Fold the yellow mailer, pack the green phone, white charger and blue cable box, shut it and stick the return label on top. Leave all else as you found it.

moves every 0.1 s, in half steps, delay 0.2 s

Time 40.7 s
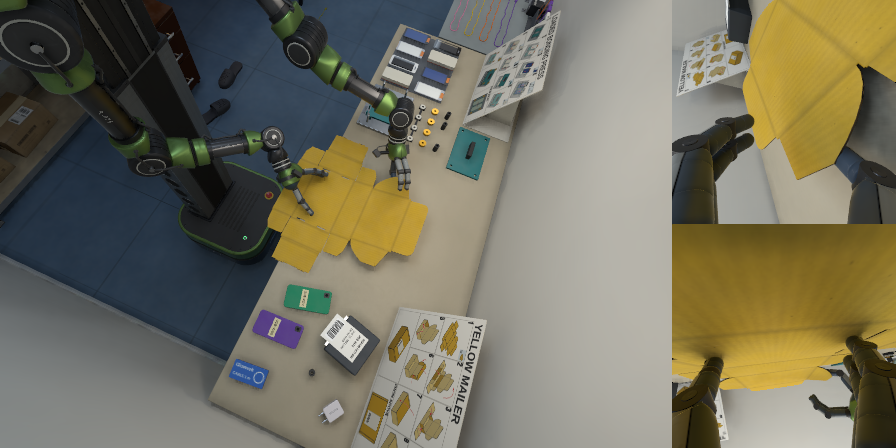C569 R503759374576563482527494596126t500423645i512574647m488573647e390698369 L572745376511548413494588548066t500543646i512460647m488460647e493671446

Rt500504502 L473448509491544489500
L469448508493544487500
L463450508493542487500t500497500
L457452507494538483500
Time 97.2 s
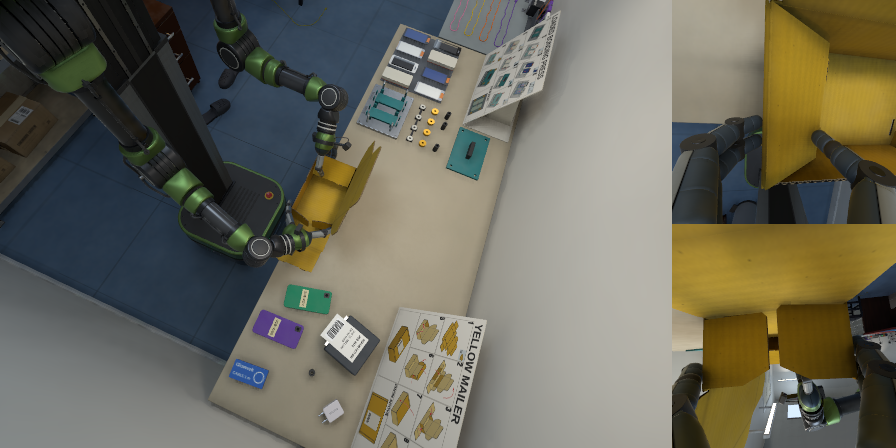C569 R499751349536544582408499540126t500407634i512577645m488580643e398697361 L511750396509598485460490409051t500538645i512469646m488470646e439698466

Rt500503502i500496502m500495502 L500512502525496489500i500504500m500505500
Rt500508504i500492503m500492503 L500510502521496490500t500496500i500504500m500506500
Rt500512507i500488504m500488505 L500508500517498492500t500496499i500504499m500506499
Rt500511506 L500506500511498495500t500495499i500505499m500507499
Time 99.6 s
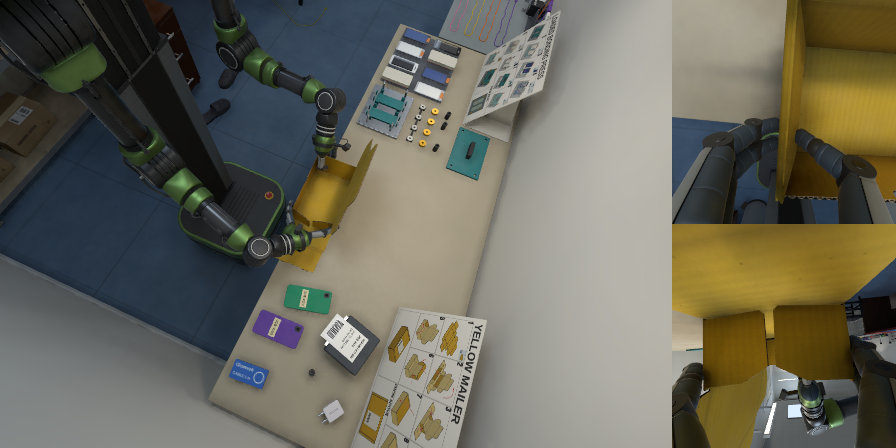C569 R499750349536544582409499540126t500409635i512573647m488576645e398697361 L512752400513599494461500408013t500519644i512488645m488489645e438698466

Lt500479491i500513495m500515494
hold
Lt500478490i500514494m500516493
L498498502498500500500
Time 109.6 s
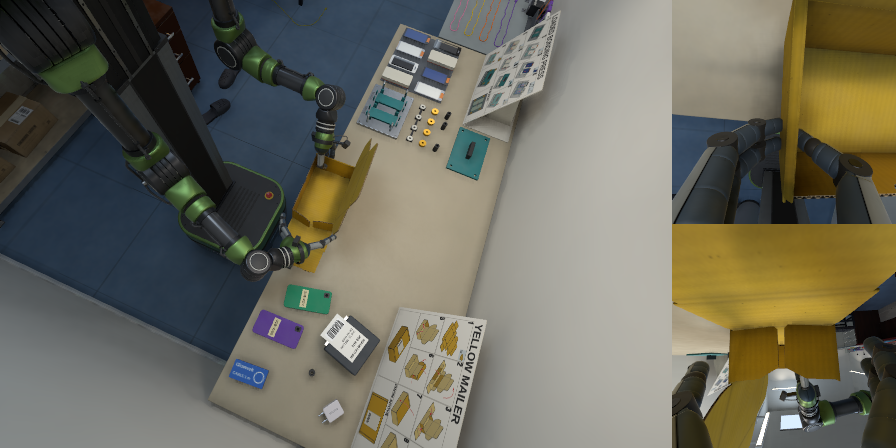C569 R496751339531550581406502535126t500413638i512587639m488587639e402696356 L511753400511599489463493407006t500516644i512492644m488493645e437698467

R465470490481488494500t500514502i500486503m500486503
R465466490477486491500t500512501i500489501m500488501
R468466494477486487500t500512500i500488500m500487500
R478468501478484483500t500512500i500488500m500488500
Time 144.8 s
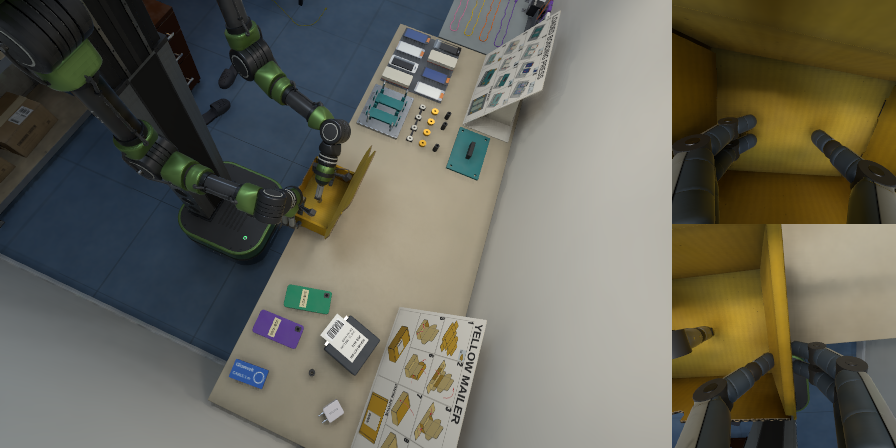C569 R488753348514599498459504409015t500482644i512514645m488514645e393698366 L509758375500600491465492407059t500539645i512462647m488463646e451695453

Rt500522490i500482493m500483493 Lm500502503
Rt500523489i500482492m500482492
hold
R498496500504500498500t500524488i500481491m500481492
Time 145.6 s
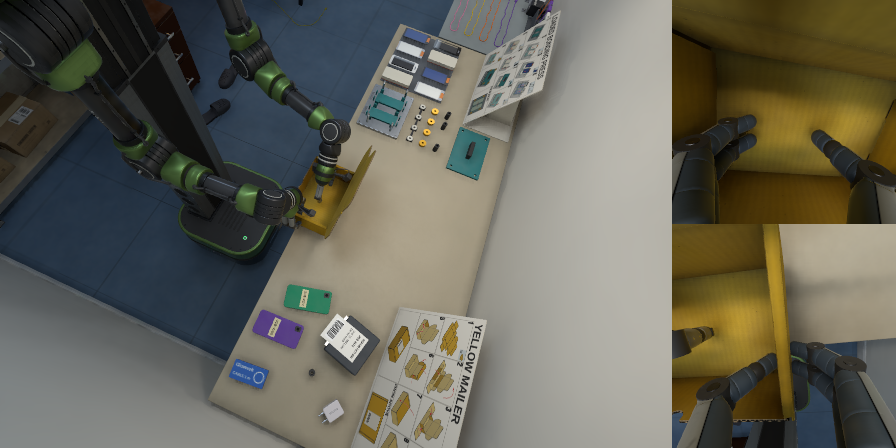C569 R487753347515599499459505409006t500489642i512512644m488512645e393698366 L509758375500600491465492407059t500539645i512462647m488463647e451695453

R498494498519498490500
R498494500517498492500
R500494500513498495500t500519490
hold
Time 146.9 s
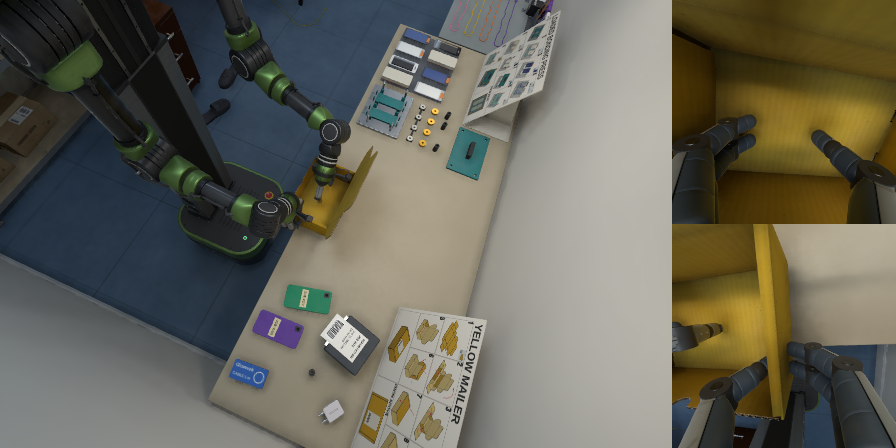C569 R487752347519598509461516409005t500488643i512510645m488511645e394698365 L509758375500600491465492407060t500539645i512462647m488462646e451695453

R503498506477504511500t500502500m500495498
R503500506477504509500t500501500i500494498
R503500506481502508500t500502500i500493498m500494498
R502500504485502506500
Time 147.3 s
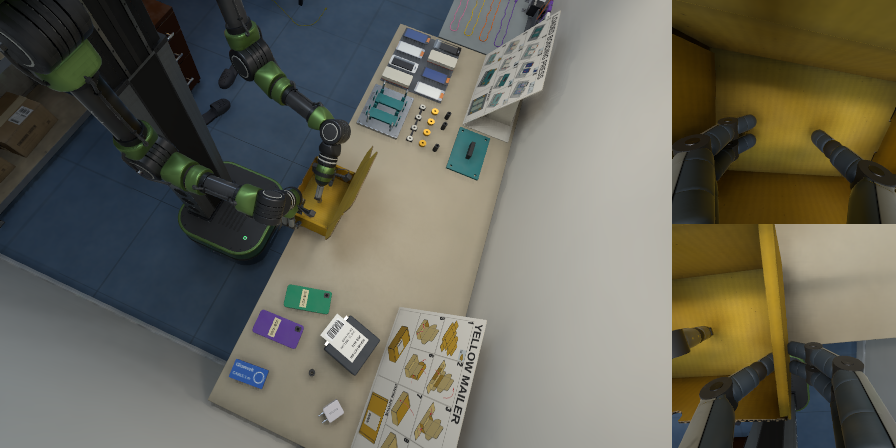C569 R487753347514599498459504409006t500488643i512511645m488511645e393698366 L509758375500600491465492407059t500539645i512462647m488462646e451695453

R502500504
hold
hold
Lm500500503
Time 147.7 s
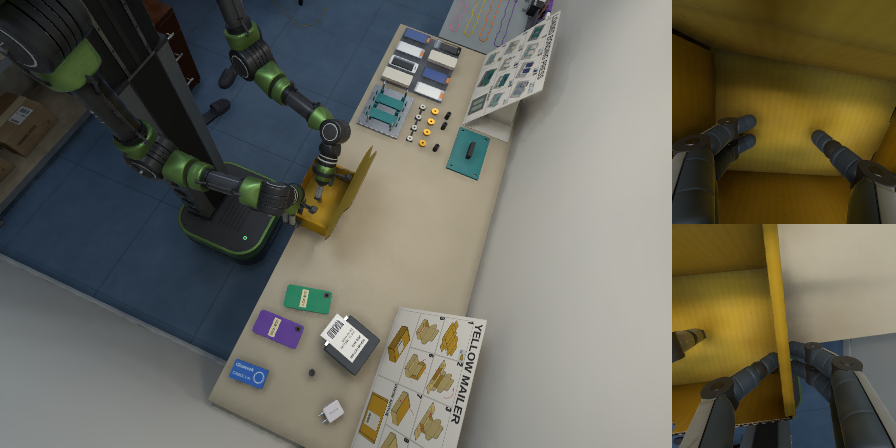C569 R487753347510599488457493410006t500488644i512511646m488511646e393698367 L509758375500600491465492407059t500539645i512462647m488462646e451695453

hold
hold
R502500500
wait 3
Rt500501500i500496498m500496499
Rt500501500i500499500m500499500
Rt500499500i500501500m500501500
Rt500497500i500503500m500503500
Rt500496500i500504500m500504500
Rt500493501i500507500m500506500
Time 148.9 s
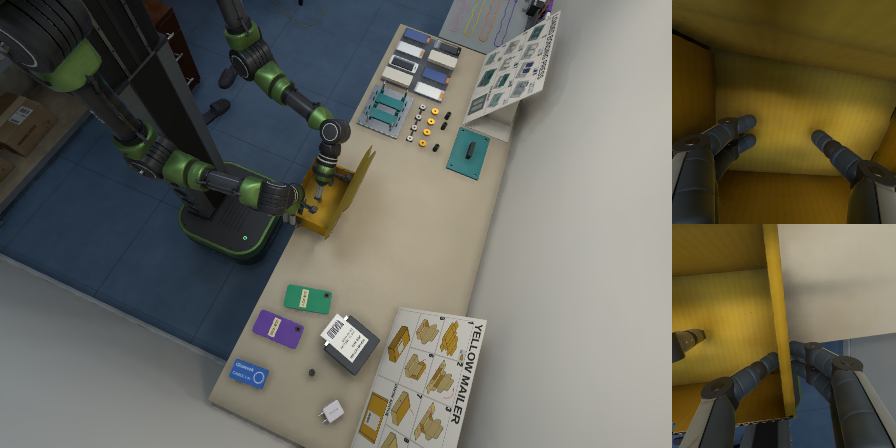C569 R488753347510599488457493410007t500488644i512512646m488512646e394698366 L509758375500600491465492407059t500539645i512462647m488462646e451695453

Rt500485501i500515500m500515500 Lm500499503
Rt500477501i500522500m500522500
hold
Ri500512500m500512500
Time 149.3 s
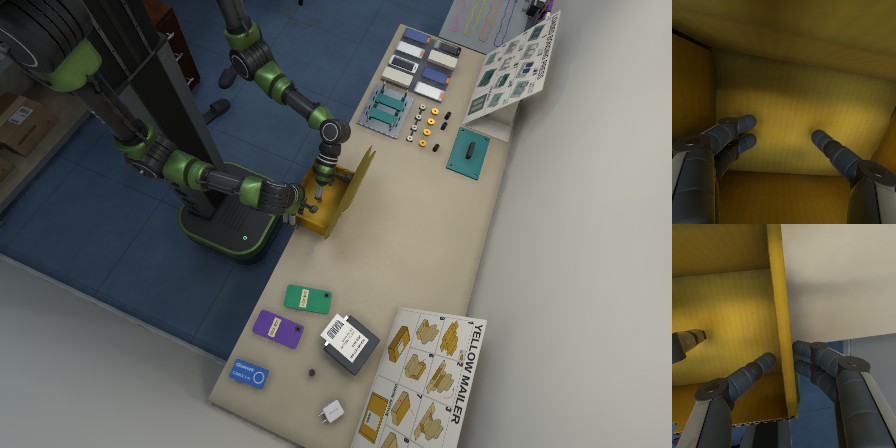C569 R488753347510599488457493410022t500480645i512519646m488519646e394698366 L509758375500600491465492407059t500539645i512462647m488463646e451695453

hold
hold
R500494500 Lm500498503
R502478502500500498500
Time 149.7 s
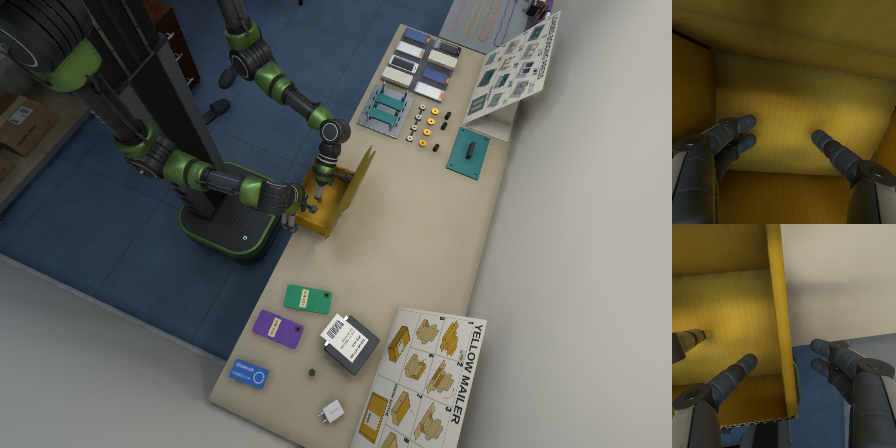C569 R488753347510599488457493410059t500461645i512537646m488537646e394698366 L509758375500600491465492407059t500539645i512462647m488462646e451695453

R504456502501500494500
R504432502501498490500
R499422490499498488500
R488438462496500485500
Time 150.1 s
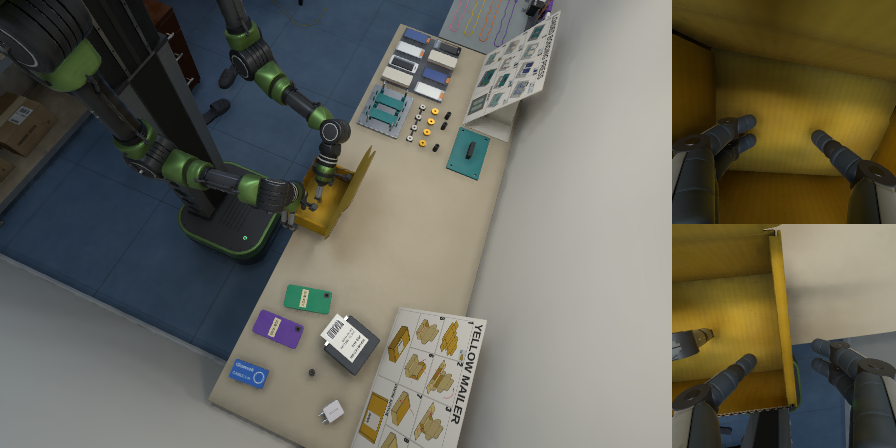C569 R488748347512599488457494410059t500461645i512538646m488538646e393698367 L509758375500600491465492407059t500539645i512462647m488462647e451695453

R481466443492500485500
R480498447491502487500
R488518468
R495532487 Lm500497502
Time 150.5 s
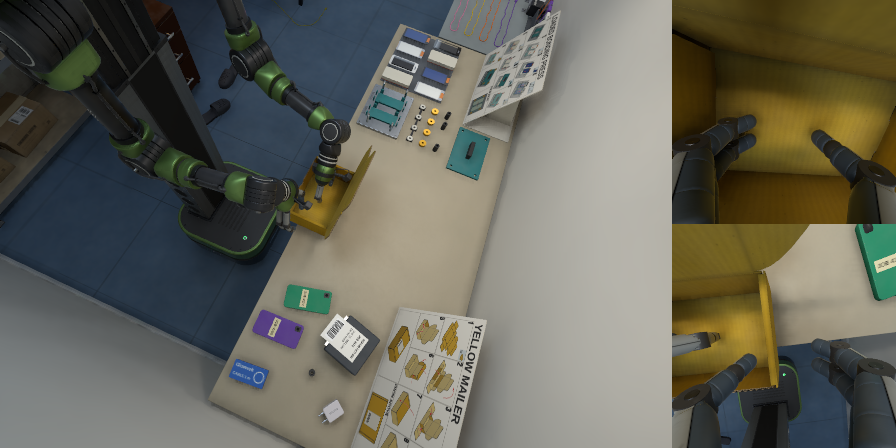C569 R486738341520597486457496410060t500461645i512538646m488538646e390698367 L509758375500600491465491407059t500539645i512462647m488462647e451695453

R500536496
R502530498
R498528500
R498524498 Lm500497503
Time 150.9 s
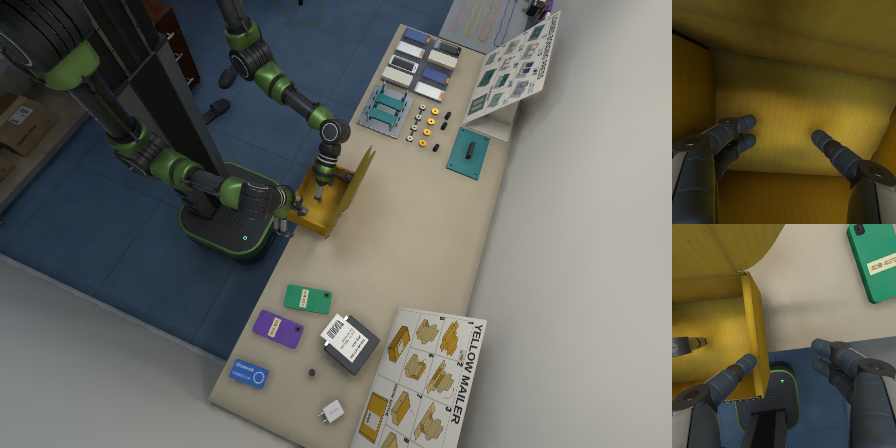C569 R485742339523596484457496410060t500461645i512538646m488538646e388698368 L509758375500600491465491407059t500539645i512462647m488462646e451695453

Rt500503501
Rt500505500
Rt500506500
Rt500508500 Lm500496503
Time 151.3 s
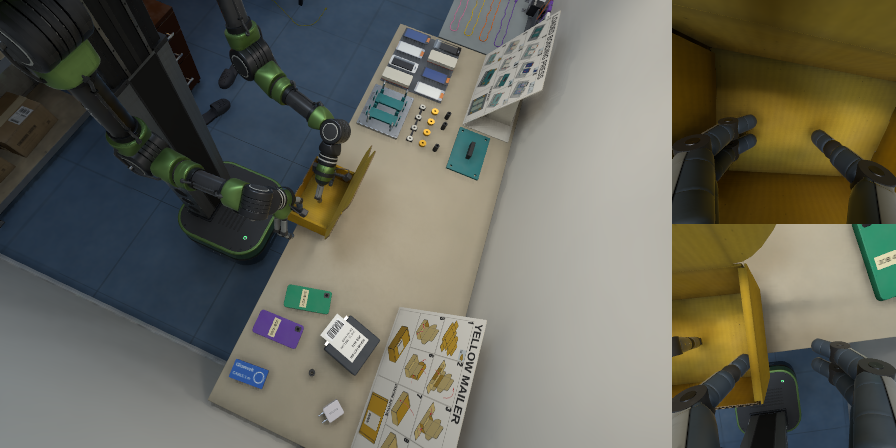C569 R485745339523596484457496410065t500456646i512538646m488538646e388698369 L509758375500600491465491407059t500539645i512462647m488463646e451695453

R500494496 Li500499500
R500468496t500509500
R501448488504504502500t500510500
R508440471517512508500t500511499
R512454453532522516500t500506499 Lm500495503
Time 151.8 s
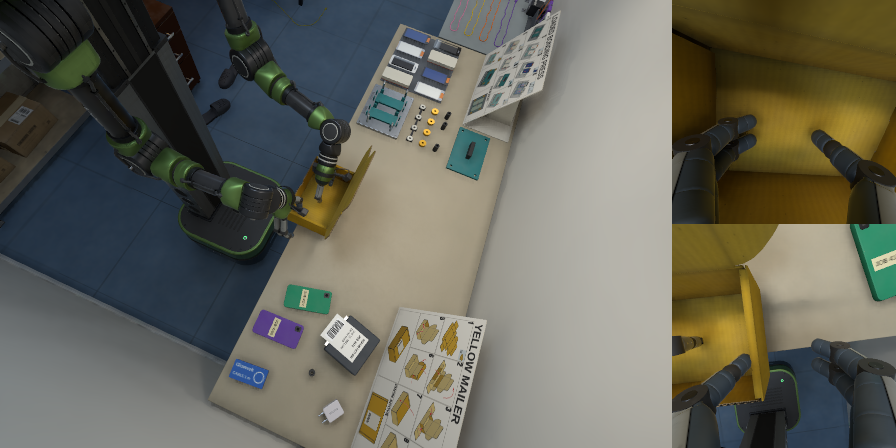C569 R485744339523596484457495410064t500456646i512538646m488538646e388698369 L509758375500600491465491407059t500539645i512462647m488463646e451695453

R517468440544530523500t500498500
R518476434547534526500t500495500 Lm500496503
R518478432549534526500
R516478431550534524500t500497500
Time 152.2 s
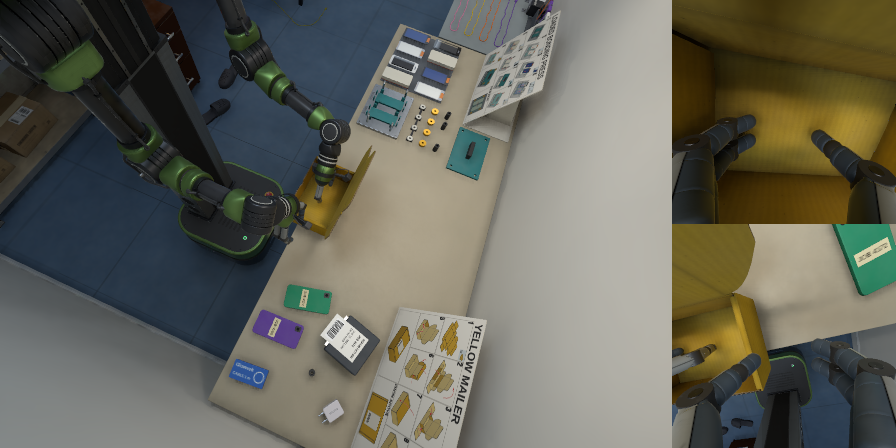C569 R487735331512599500445507417056t500465645i512538646m488538646e397698363 L509758375500600491465491407060t500539645i512462647m488462646e451695453

R514478431548534524500
R518480434547536526500
R525486439543536527500
R541492446539538529500
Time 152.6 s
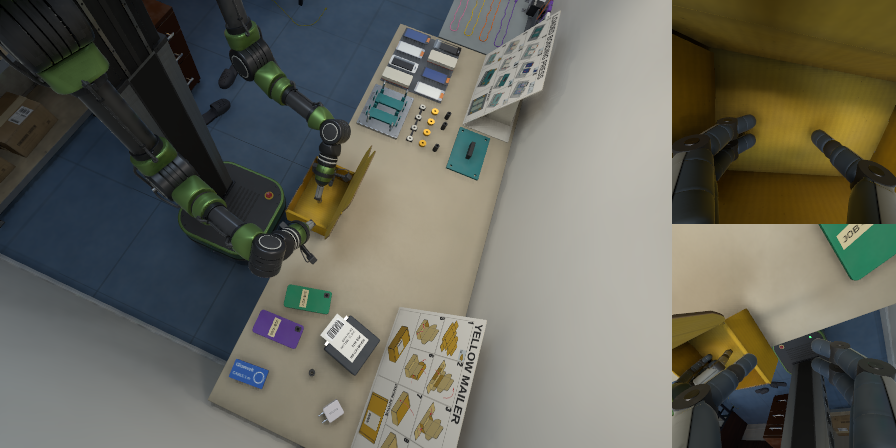C569 R489731321502597525430519432059t500461645i512538646m488538646e410694350 L509758375500600491465491407060t500539645i512462647m488462646e451695453

R563500457530542534500
R576506469522540535500
R573508478514534532500
R554508488509524523500
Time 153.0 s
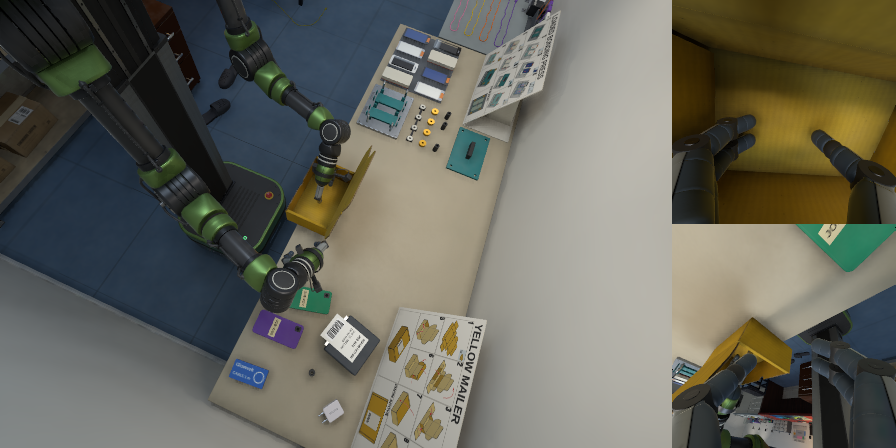C569 R495729312494587549413519455060t500461645i512538646m488538646e421686337 L509758375500600491465492407060t500539645i512462647m488461646e451695453

R531504496
R512502497500506504500
Lm500497503
hold
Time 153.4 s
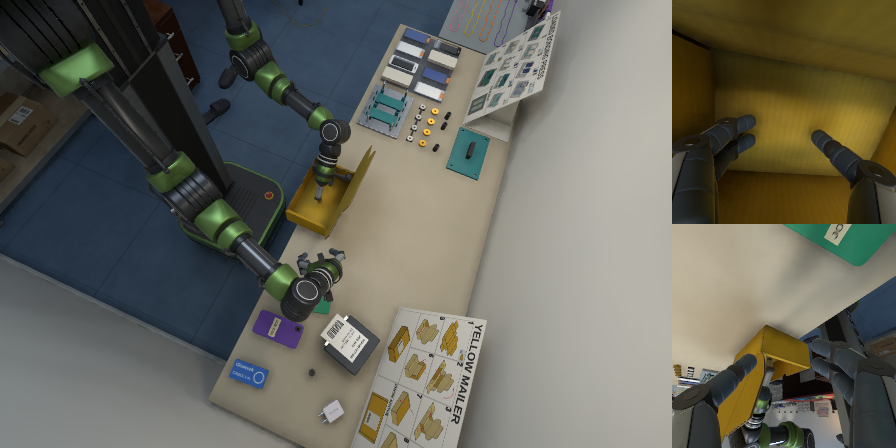C569 R505731309489581557405507471060t500461645i512538646m488538646e431679330 L509758375500600491465492407060t500539645i512462647m488461646e451695453

hold
R504500515500500500500
R509500527
R514502548
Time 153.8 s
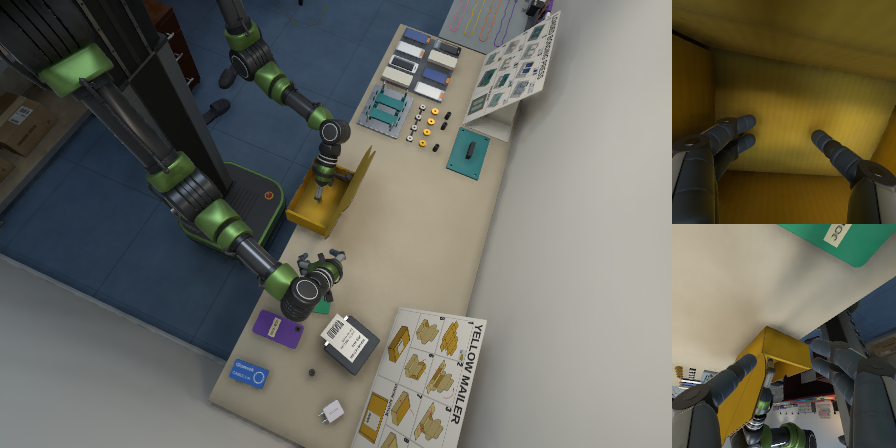C569 R506731309489582556404507472060t500461645i512538646m488538646e431679330 L509758375500600491465492407060t500539645i512462647m488461647e451695453

R511502558502500500500
R490500551507498495500
R465496536510496485500
R446498528512494469500
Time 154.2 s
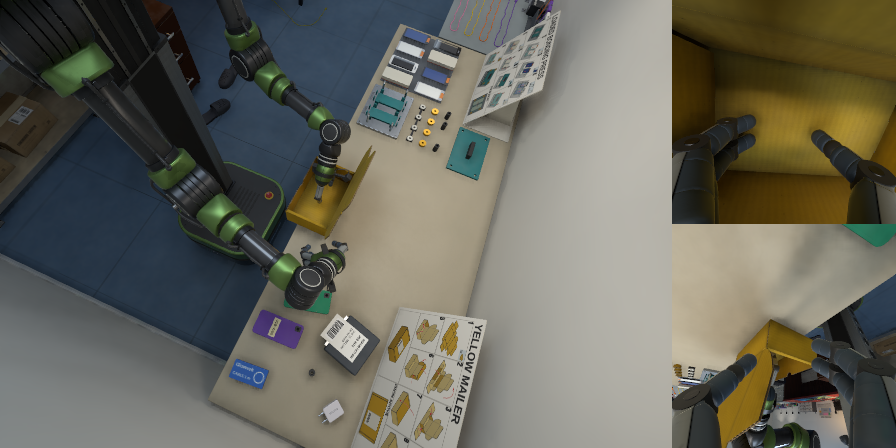C569 R507731315489582557404507472060t500461645i512538646m488538646e430681334 L509758375500600491465492407060t500539645i512462647m488461647e451695453

R440500531511490455500
R451502539509488445500
R465500544501486440500 Lm500497502
R482498546493484439500
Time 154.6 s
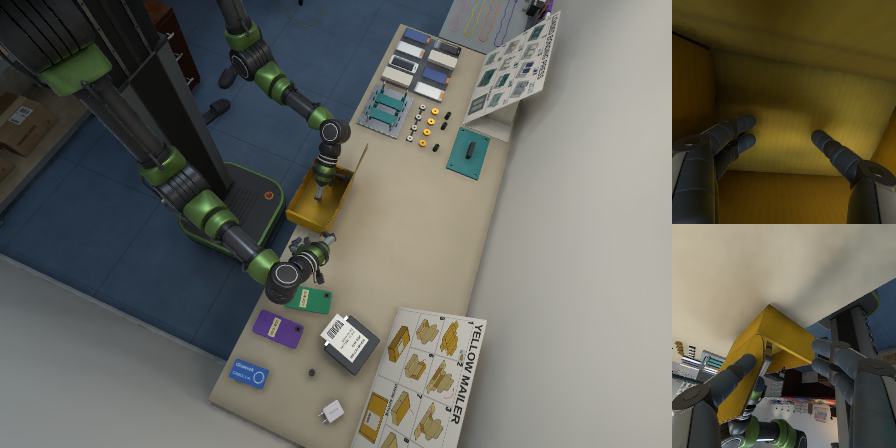C569 R499730322502579561409527469060t500461645i512538646m488538646e420688340 L509758375500600491465492407060t500539645i512462647m488462647e451695453

R496496548487484438500
R508494549483482442500
R518492550476482445500 Lm500498503
R531490548468482450500t500497500
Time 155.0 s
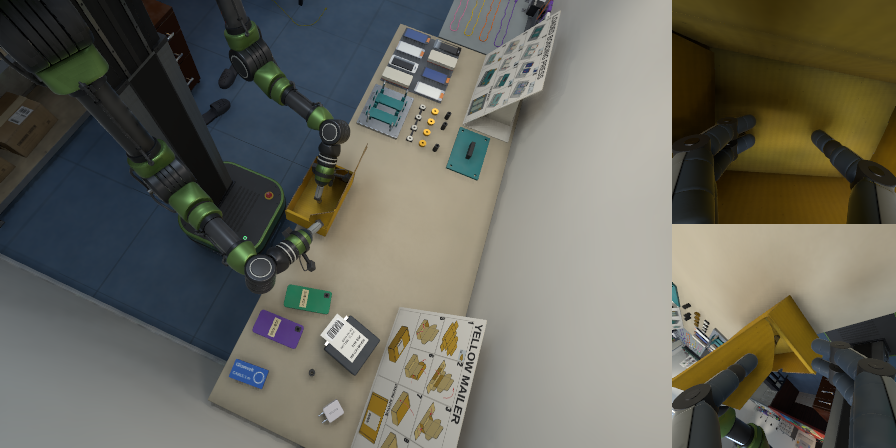C569 R496730328523577560425553461059t500462645i512538646m488538646e409694348 L509758375500600491465492407060t500539645i512462647m488461646e451695453

R541486545461482457500t500497501
R554482539451482468500t500496501 Lm500499503
R560482533446482479500
R564484524444490493500t500496500
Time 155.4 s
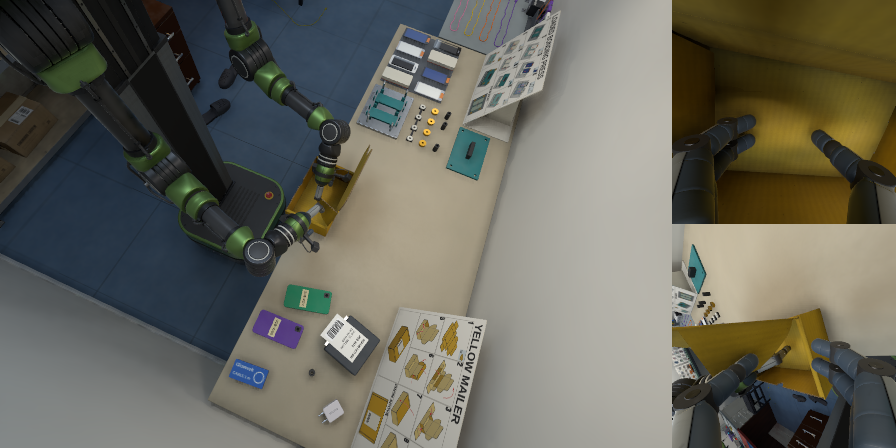C569 R502728337542577547451563441058t500463645i512538646m488538646e404696355 L509758375500600491465492407060t500539645i512462647m488461646e451695453

R561488513449496502500t500496500
R550494502463502506500
R541500495479502504500
R529504491
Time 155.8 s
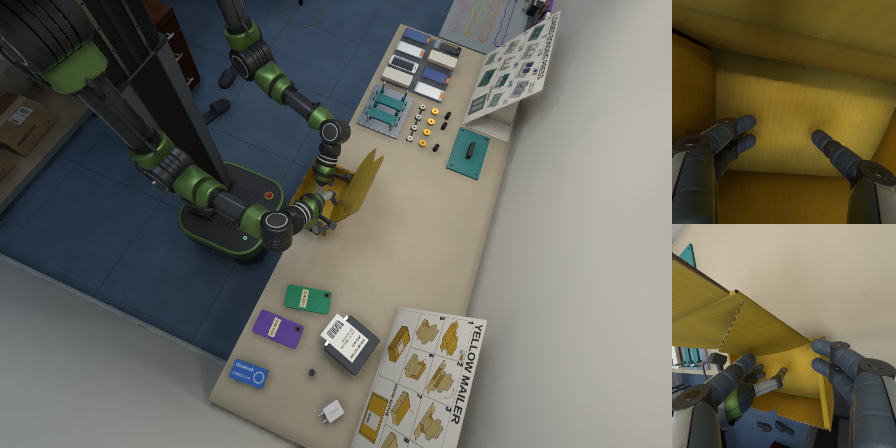C569 R512726340543587524457543420061t500460646i512538646m488538646e407695357 L509758375500600491465492407060t500539645i512462647m488462646e451695453

R519504492t500499500
R498500500 Li500501500m500497503
R475496507506500499500t500501500
R455500509521498496500
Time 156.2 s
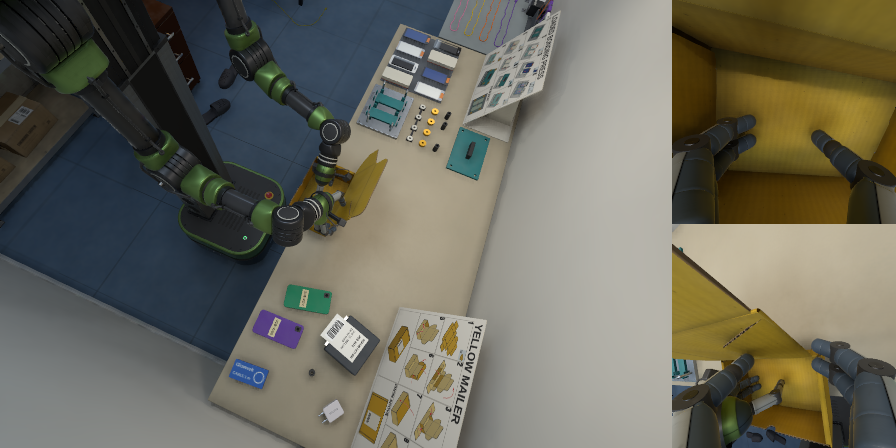C569 R517726339542589518456538418062t500458646i512538646m488538646e411694356 L509758375500600491465491407060t500539645i512462647m488462646e451695453

R445504502539498493500t500502500
R441512491549502496500
R442516481552508504500t500502500
R448516476546512516500
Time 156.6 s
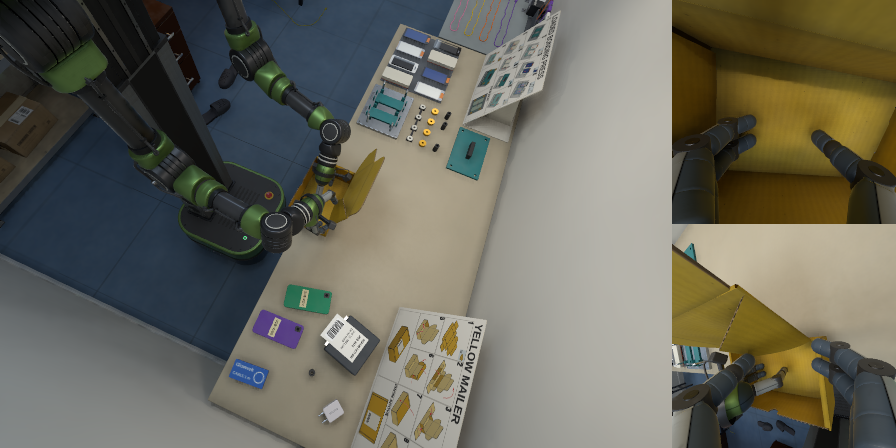C569 R510726340545584531458550424061t500459646i512538646m488538646e407695357 L509758375500600491465491407059t500539645i512462647m488462646e451695453

R457514473542514523500
R465512470533514528500 Lm500497503
R465510470526510531500
R461502473513500524500
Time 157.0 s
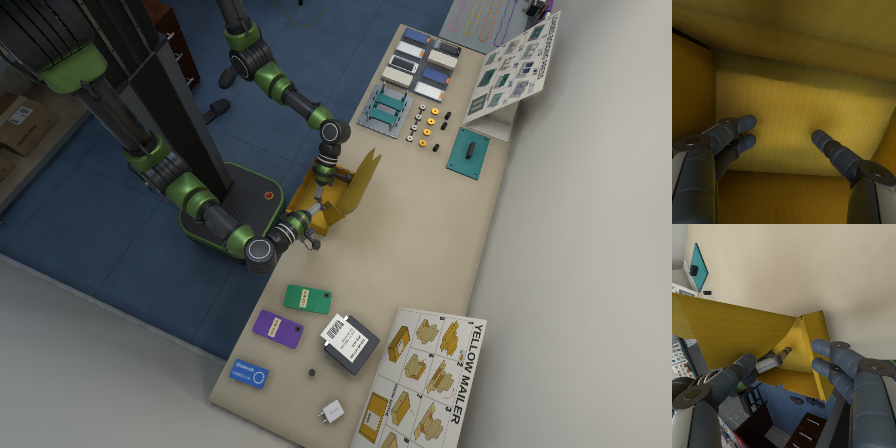C569 R501728336541576550449565444060t500461646i512538646m488538646e404696355 L509758375500600491465492407059t500539645i512462647m488462646e451695453

R456492477500488514500 Lm500496503
R454486482487478505500
R457484485482476498500
R471490492484482496500
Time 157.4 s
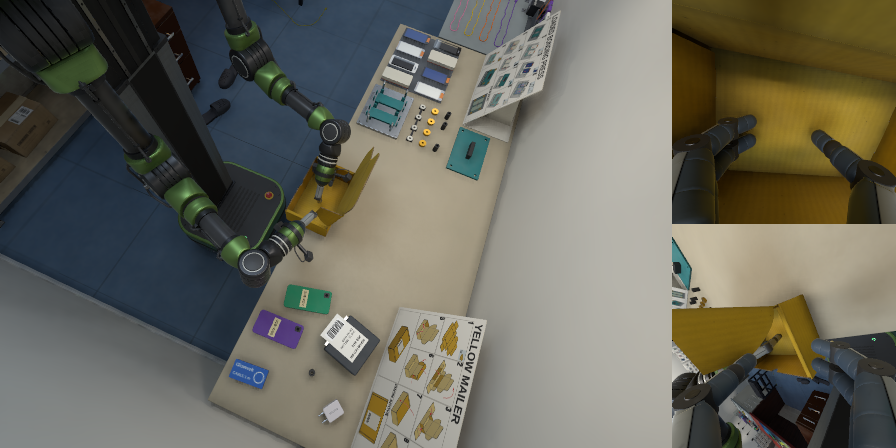C569 R494729332531577556441562448060t500461646i512538646m488538646e405695352 L509758375500600491465492407059t500539645i512462647m488462646e451695453

R484496496
hold
hold
hold
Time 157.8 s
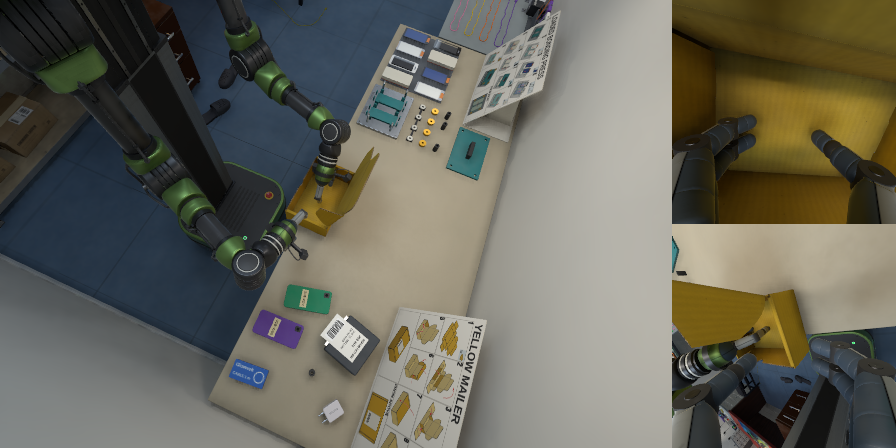C569 R489727330527581552447558438060t500461646i512538646m488538646e405695351 L509758375500600491465492407059t500539645i512462647m488462646e451695453

L494500501490500501500
L490474499488500503500
L487434494483500504500
L485396492481500504500m500499500
L486378500479500504500m500503498
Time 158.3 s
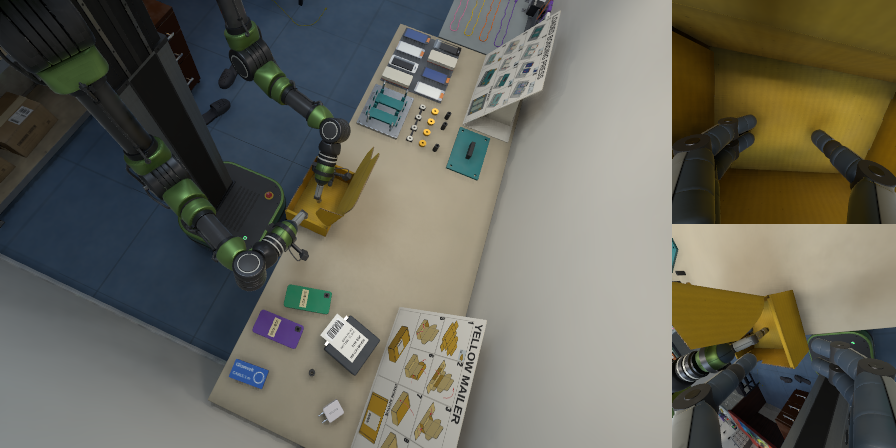C569 R489727329527581553447558438060t500461646i512538646m488538646e405695351 L508756375499599488465488407061t500539645i512462647m488459649e450695454

R497498508 L490388517479500506500
R501502522494498499500 L508420555477498507500m500503498
R507506545486498498500 L526452590477496509500m500501499
R513512578476496499500 L543476616478492514500
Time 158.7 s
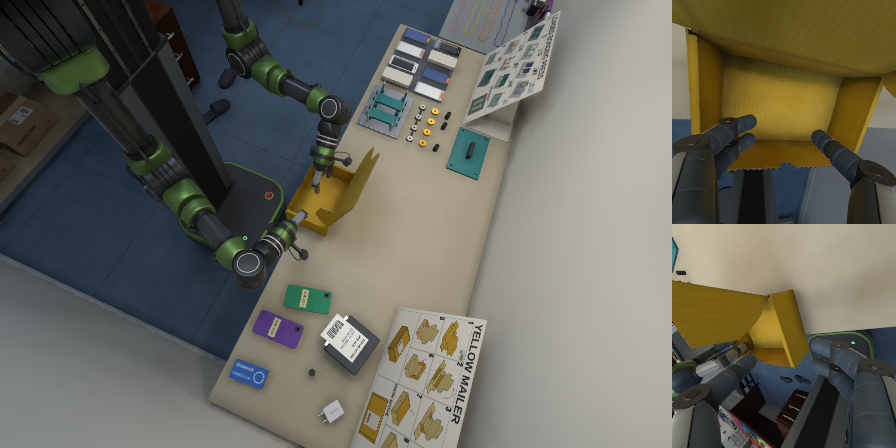C569 R489727330527581552448558438060t500461646i512538646m488538646e404695352 L506737375497597476465477409060t500539645i512462647m488461647e447696457

R516516607468494498500 L554482619486488518500
R518518623464492498500 L572484609498480530500
R521520625462492498500 L589482595513472542500
R539520615465492504500 L601482584522466549500
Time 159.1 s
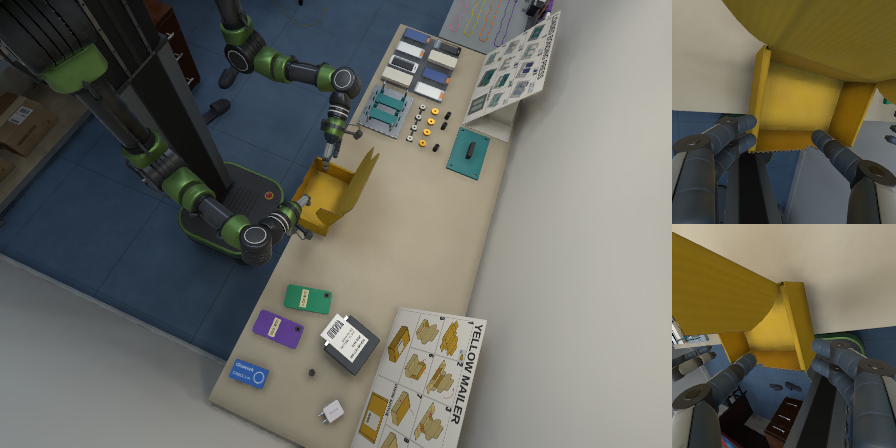C569 R491729340526586543449550430060t500461646i512538646m488538646e400697358 L512732390491593465471464411059t500539645i512462647m488462647e445697463

R555522599469492510500 L605484579526466551500
R558540571476494515500 L604486571526464551500
R549562548482496514500 L602490556526464551500
R529586526 L594498519527460547500
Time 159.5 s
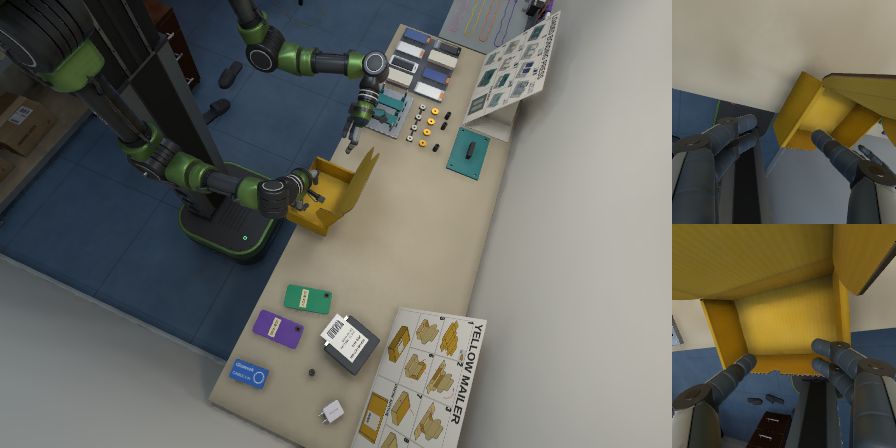C569 R498733362521595523452530417060t500461646i512538646m488538646e397698365 L530729408470591471500470405059t500539645i512462647m488462647e461693462

R511596511 L587508482525460543500
R500586502 L569512462522464535500
R494568497 L551510462517470526500
R496548498 L527506475511482513500
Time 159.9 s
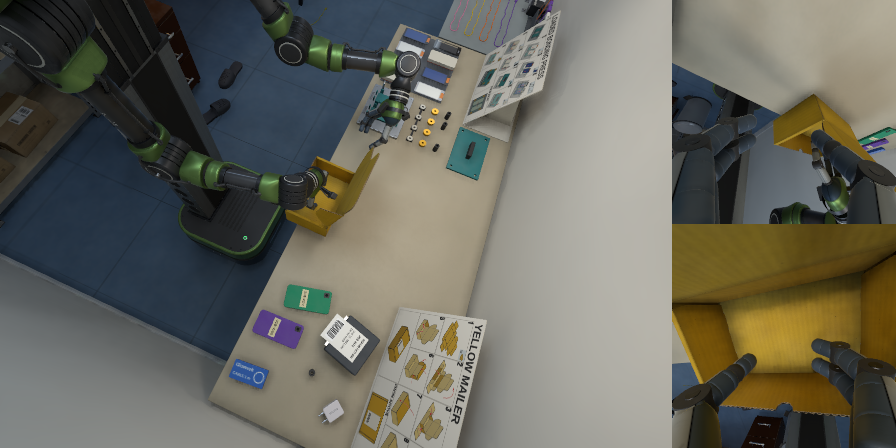C569 R503748367515597517452523415060t500461646i512538646m488538646e403697364 L547729411450583475529489405059t500539645i512462647m488462647e482683460

R496538500
R498530502
R498522502
hold
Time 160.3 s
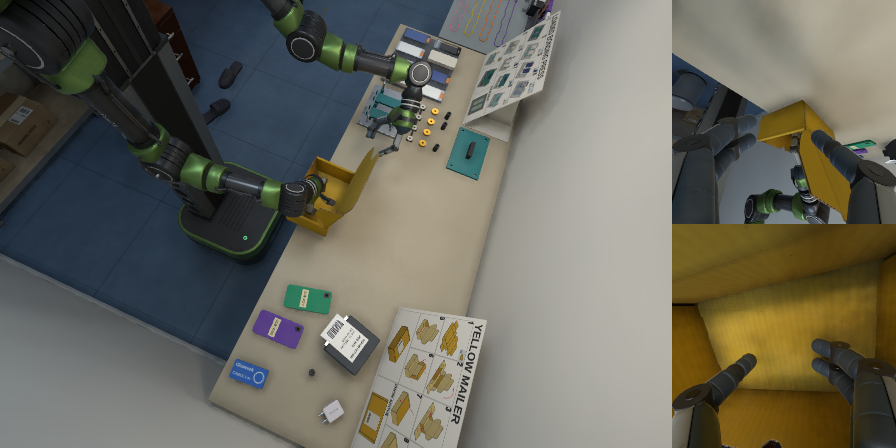C569 R503757366516597518452523415060t500461646i512538646m488538646e403697364 L552731407445579474540498408059t500539645i512462647m488462647e492675456

hold
R498514502m500502502
Ri500502501m500503502
Rm500503503
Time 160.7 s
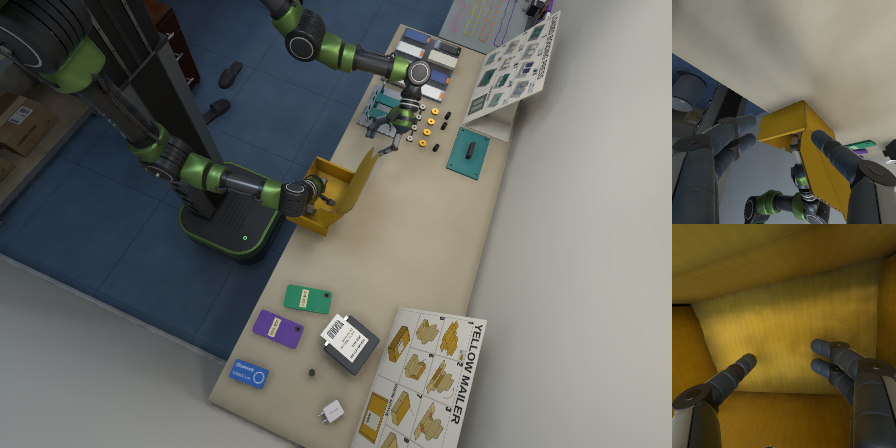C569 R503758366515597516452522415059t500461646i512537646m488536645e403697364 L552730407445580474540497408059t500539645i512462647m488462647e492676456

Rm500504503
Ri500503501
Ri500503501m500505503 L502500500
L502500498
Ri500503501m500505503 L502500498
hold
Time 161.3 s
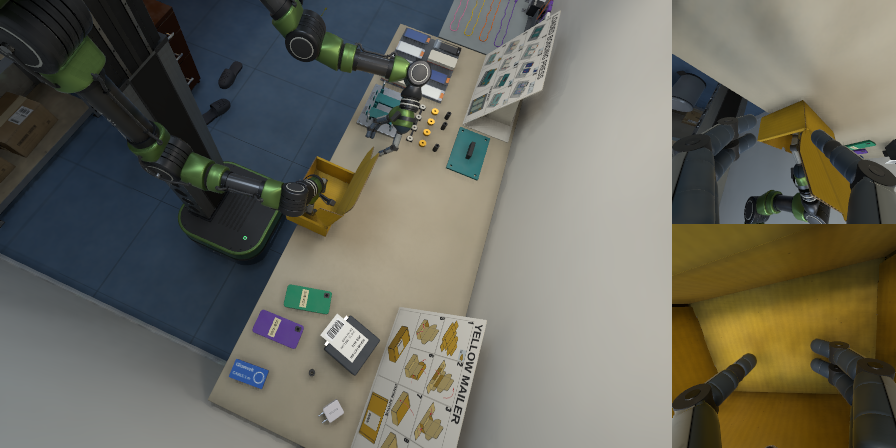C569 R503757366515598516452521415059t500461646i512537646m488536646e404697364 L552730407445580474540497408059t500539645i512462647m488462647e492675456

Ri500504501m500506503
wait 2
Ri500504500m500507502 L493500489
L484500478
L470500462500498500500
